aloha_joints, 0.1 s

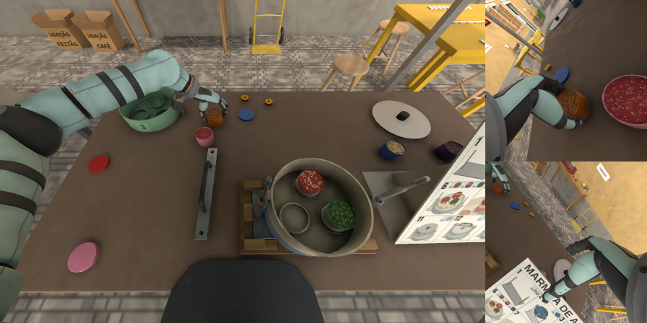R joints 71 140 -34 111 156 -78 23, 400 -411 337, -1 0 -100, 99 17 -1, 81, tips 13 -10 103, 18 89 104, 3 90 105. L joints 90 50 -69 74 123 -63 -18, 642 98 28, 0 0 -100, -34 94 0, 48, tips 13 -9 104, 18 -70 105, 4 -69 105. Torso joints 129. Base. Head 0 43. Camera 221 -1 435, 50 0 -86, 0 -100 0
[1.562, 0.871, -1.211, 1.290, 2.138, -1.100, -0.306, 0.59, 0.013, -0.009, 0.104, 0.018, -0.070, 0.105, 0.004, -0.069, 0.105, 1.234, 2.443, -0.598, 1.938, 2.717, -1.368, 0.395, 1.00, 0.013, -0.010, 0.103, 0.018, 0.089, 0.104, 0.003, 0.090, 0.105, 0.129, 0.000, 0.000, 0.000, 0.000, 0.750]

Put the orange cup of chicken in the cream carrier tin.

[1.576, 0.879, -1.208, 1.299, 2.147, -1.114, -0.291, 0.41, 0.013, -0.021, 0.103, 0.018, -0.061, 0.104, 0.004, -0.065, 0.104, 1.235, 2.444, -0.599, 1.938, 2.717, -1.368, 0.395, 1.00, 0.013, -0.010, 0.103, 0.018, 0.089, 0.104, 0.003, 0.090, 0.105, 0.129, 0.000, 0.000, 0.000, 0.001, 0.750]
